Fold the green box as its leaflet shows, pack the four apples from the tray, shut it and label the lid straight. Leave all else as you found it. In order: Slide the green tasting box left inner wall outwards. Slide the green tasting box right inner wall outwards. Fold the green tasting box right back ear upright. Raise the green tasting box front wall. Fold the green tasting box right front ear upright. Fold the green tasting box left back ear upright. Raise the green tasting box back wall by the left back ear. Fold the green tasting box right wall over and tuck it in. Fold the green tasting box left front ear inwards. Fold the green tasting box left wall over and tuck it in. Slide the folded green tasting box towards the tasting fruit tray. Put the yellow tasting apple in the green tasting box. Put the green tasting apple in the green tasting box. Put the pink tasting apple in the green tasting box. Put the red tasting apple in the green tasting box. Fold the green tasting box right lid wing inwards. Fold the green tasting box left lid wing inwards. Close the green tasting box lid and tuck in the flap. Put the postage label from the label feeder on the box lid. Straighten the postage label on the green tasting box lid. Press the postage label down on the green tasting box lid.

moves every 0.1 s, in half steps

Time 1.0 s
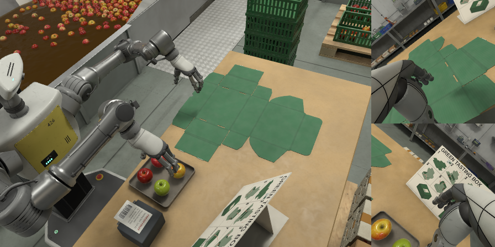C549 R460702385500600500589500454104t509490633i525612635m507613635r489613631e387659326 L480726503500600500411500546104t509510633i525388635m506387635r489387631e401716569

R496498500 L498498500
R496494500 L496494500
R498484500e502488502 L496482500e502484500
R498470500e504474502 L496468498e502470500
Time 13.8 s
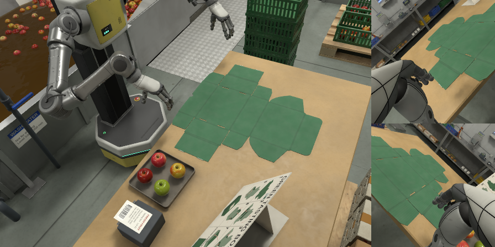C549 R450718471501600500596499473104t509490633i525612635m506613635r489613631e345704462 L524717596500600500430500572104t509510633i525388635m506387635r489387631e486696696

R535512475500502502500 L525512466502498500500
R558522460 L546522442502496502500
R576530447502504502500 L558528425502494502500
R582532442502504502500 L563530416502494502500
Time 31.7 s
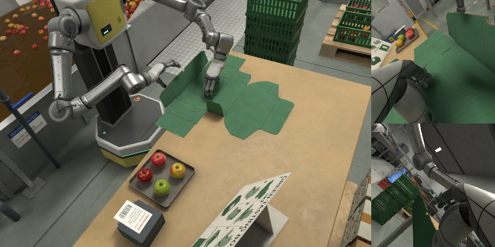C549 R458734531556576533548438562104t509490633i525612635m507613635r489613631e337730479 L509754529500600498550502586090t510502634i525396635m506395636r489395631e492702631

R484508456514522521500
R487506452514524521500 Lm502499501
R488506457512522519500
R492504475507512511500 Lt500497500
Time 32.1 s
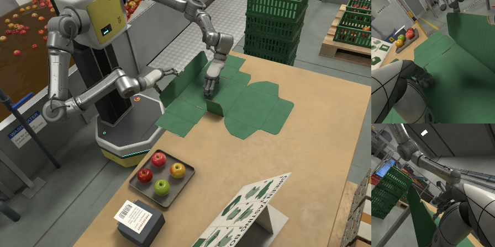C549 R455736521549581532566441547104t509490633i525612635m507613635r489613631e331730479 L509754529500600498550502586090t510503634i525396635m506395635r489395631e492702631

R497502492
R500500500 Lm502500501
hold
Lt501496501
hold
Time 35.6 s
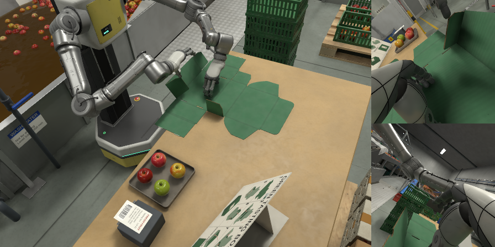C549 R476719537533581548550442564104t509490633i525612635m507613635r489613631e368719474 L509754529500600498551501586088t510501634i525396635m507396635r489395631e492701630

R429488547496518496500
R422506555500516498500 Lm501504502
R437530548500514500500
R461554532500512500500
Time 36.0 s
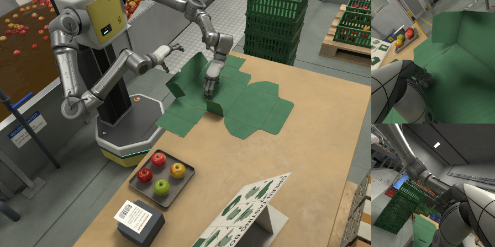C549 R461720546540582542556442559104t509490633i525612635m507613635r489613631e355725475 L509754529500600498551501586088t510501634i525396635m506396635r489395631e492701630

R491568513500508500500
R514568497500506500500 Lt500498500
R536550481
R549524471
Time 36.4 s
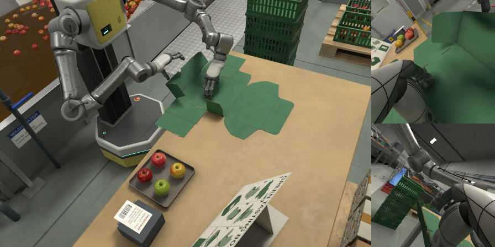C549 R463733546542581540559442556104t509490633i525612635m507613635r489613631e351732480 L509754529500600498551502586088t510501634i525396635m506396636r489395631e492702630

R558500464 Lt500498500m502503501
R560494462
R534488477 Lt500498500
R488480503498500502500
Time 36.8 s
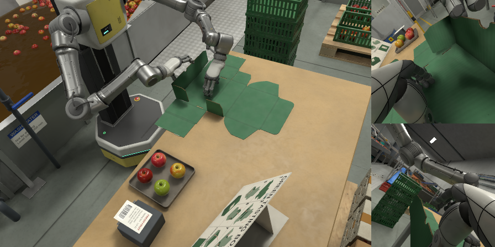C549 R474732539542582540559442556104t509490633i525612635m507613635r489613631e359727477 L509754529500600498551502586089t510501634i525396635m506397635r489395631e492702630

R456476522
R445476527496502504500 Lt500498500
R460480520e482508502
R481490510e494506503
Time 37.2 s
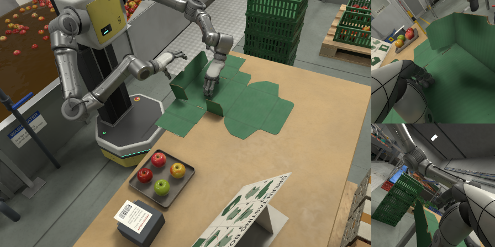C549 R464727543541583538561445557104t509490633i525612635m507613635r489613631e354728477 L509754529500600498551502586089t510501634i525396635m506396635r489395631e492702630

R497498506
Lt500499500
Lt500498500i500501500r500501500
R507492495497506506500 L497504508t500502500i500497500m502500501r500497500
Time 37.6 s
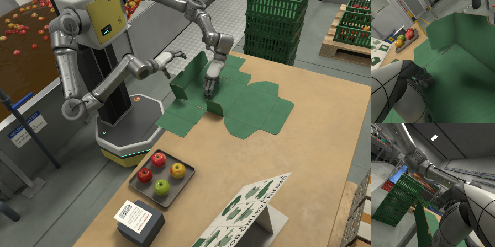C549 R464727544540583538561445557104t509490633i525612635m507613635r489613631e354728477 L509754529500600498551502586089t510501633i525396635m506396635r489396631e492702630

R518480486492516515500 L497484508t499506500i500493500m502495501r500494500
R526470480490524519500 L513466511496498502500t499509500i500492500m502491501r500492500
R528466479488528521500 L532452519483492504500m500492499r500494500
R528466481488530521500 L547456531475486508500m498496499
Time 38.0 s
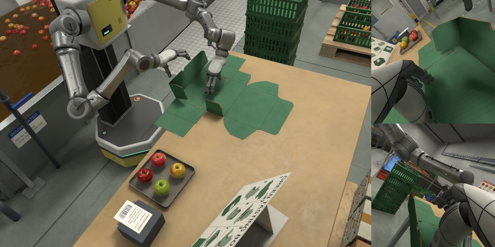C549 R469723539534590527575456550104t509490633i525612635m507613635r489613631e362726477 L512748530498600494549506587104t509510633i525389635m508388636r489388631e494701635

R528470481488530521500 L557464536469484507500e504510557
R530480479488530521500 L561470536467484509500e501514552
R532488477490530521500 L563472534467484509500
R535500475490530521500 L561472534467482509500
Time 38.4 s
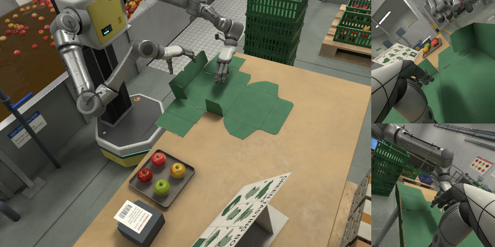C549 R475719534524596514590473534104t509490633i525612635m507613635r489613631e375720477 L525741536494595471537529588104t509510633i525390636m506387635r489387631e494703646

R539514476490528521500 L559474534467482509500
R541528474492530519500 L559474534467484509500
R543540474494530520500 L559474534467484509500
R543550472494530518500 L559474534465484509500
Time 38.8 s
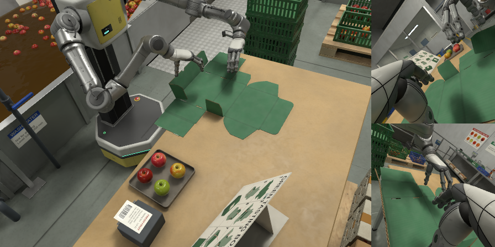C549 R483724528510599505598489514104t509490633i525612635m507613635r489613631e386717480 L538735543493585448524552582104t509510633i525390636m506387635r489387631e492708653

R543554474492528517500 L559474532465484509500
R534566479495524514500 L557476530467482511500
R523578486495518510500 L555476530469482509500
R511590491497510506500 L550484527471484507500
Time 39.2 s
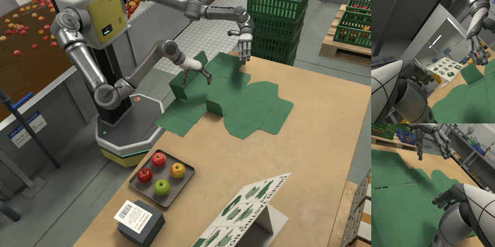C549 R491738523500600501600500497104t509490633i525612635m507613635r489613631e392719486 L551730549496570428510572569104t509510633i525390636m506387635r489387631e489713654

R502592496 L542490522473488505500
R498580500 L532502517479490506500
R496552500 L523510512485492505500
R494524501495500489500 L513520507490494501500
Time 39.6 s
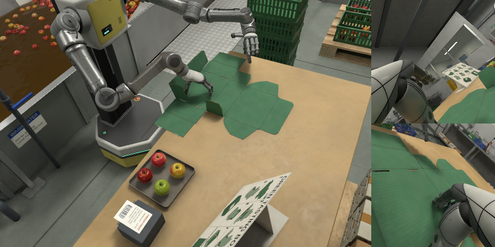C549 R491753523499600500600501496104t509490633i525612635m507612635r489613631e388726489 L559729552499557418502582557104t509510633i525390636m506387635r489387631e488715651

R492510503488500479500 L506530503
R490504503485500470500 L500538498
R490504503483500466500 L496538496500500500500e505490474
R488504503483500466500 L491532487
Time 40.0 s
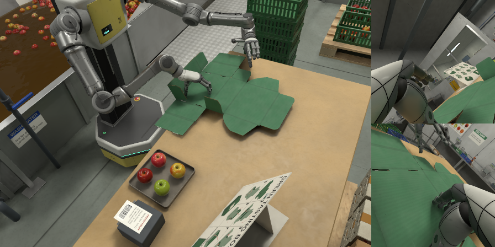C549 R491754523518598490598482496104t509488633i525612635m507613635r489613631e381732491 L560737552500555417502583555104t509510633i525390636m506387635r489387631e488716647

R488506503483498466500 L484522476
R492506503487498473500t500502501 L477512468
L474504463
R498508498t500502501 L479500470
